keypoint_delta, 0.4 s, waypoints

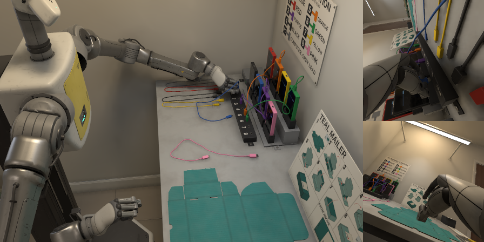R -175 927 663, 81 44 38, 47 -88 2, 9, tips 17 33 122, 18 68 124, 7 47 81, -11 44 71. L 229 972 1361, 88 47 10, -14 6 99, 2, tips 18 -39 122, 18 -65 123, 7 -49 66, -11 -47 59. Base. Camera 1025, -3 65 76, 100 4 0

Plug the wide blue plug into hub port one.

R500500500500500500500500500t500500500i500500500m500500500r500500500 L500500499500500495498501504t501485494i503517492m500501501r500501501 B500500500
